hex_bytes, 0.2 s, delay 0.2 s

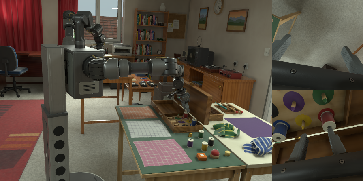R 375 541 1520, 38 92 9, -21 0 98, 43. L -291 325 1963, 0 100 0, -51 0 86, 110. Base. Camera 642, 1 27 96, 100 -5 0

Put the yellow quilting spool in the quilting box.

8565E67B981280E7F7945800800800800800800000800800800
